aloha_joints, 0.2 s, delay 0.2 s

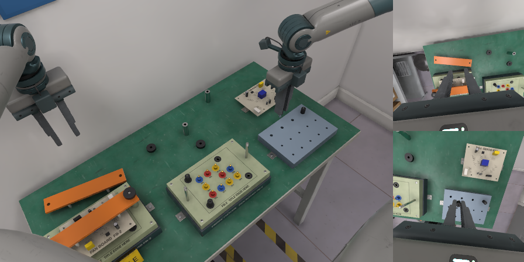R joints 110 46 -115 119 -83 75 -115, 527 -236 127, 0 0 -100, 7 -100 0, 13. L joints 111 41 -103 76 104 -94 38, 697 334 260, 0 0 -100, 6 -100 0, 35. Torso joints 659. Base. Camera 106 295 819, 56 -31 -77, -56 -83 -7
[1.930, 0.713, -1.799, 1.330, 1.824, -1.640, 0.659, 0.28, 1.929, 0.805, -2.008, 2.078, -1.443, 1.303, -2.004, 0.11, 0.659, 0.000, 0.000, 0.000]

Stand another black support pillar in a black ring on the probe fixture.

[1.929, 0.714, -1.799, 1.333, 1.823, -1.639, 0.660, 0.28, 1.926, 0.512, -1.926, 2.004, -1.359, 1.287, -1.800, 0.00, 0.660, 0.000, 0.000, 0.000]
